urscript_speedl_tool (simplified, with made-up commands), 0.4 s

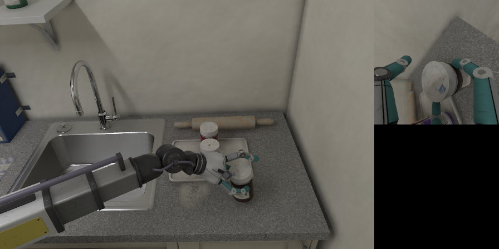R 129 682 640, 85 49 18, -48 87 -10, 87, tips 0 -64 146, 40 20 147, -40 22 147. Camera 1717, -4 60 80, 100 6 0

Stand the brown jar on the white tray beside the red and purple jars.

speedl(in_tool([-0.114, 0.073, -0.164, 0.06, 0.13, 0.09]), a=5)
rq_move(127)
set_thumb([0.000, 0.000, 0.000])
set_index([0.000, 0.000, 0.000])
set_middle([0.000, 0.000, 0.000])
